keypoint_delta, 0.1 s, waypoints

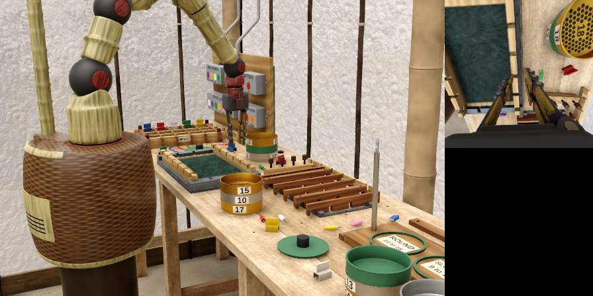R 40 485 2033, 0 100 0, 93 0 38, 29. Base. Camera 605, -1 25 97, 100 3 0

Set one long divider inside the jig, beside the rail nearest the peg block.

R610487443508501501493501494 B500501500
